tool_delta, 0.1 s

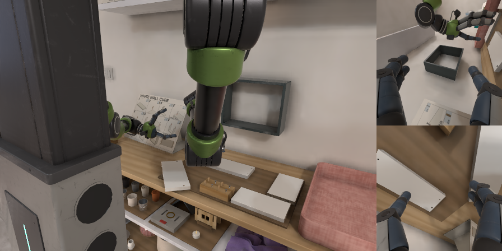R 99 419 963, -1 100 0, -98 -1 -19, 115, tips 0 -66 146, 12 65 146, -12 65 147. L -93 342 1106, 87 -40 -29, 39 91 -11, 119, tips 0 68 145, 12 -67 147, -12 -67 147. Base. Camera 1314, 0 30 95, 100 -1 0

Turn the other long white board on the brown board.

R493467505501500457499t500501500i500500500m500500500 L500500500500500500501t500501500 B500500500
